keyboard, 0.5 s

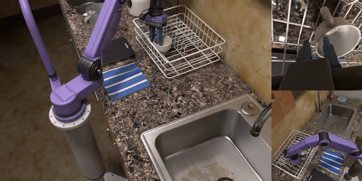R 40 799 1069, -3 96 -27, 80 -14 -58, 28. Camera 876, -5 73 68, 100 7 0

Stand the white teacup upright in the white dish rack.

> r18
